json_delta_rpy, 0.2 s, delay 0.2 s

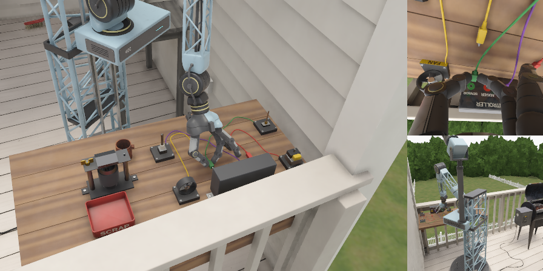R 643 -223 926, 40 -21 -89, 47 88 1, 9, tips 0 -19 175, 30 105 172, 0 14 176, -30 95 176. Camera 1028 -1056 1937, -32 64 -70, 86 51 7

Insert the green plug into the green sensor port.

{"arm": {"position": {"x": 3.9, "y": -3.7, "z": -0.2}, "grip": 0.00, "thumb": {"thumb_x": 0.0, "thumb_y": 2.0, "thumb_z": -0.5}, "middle": {"middle_x": 0.0, "middle_y": -3.0, "middle_z": -1.0}}}
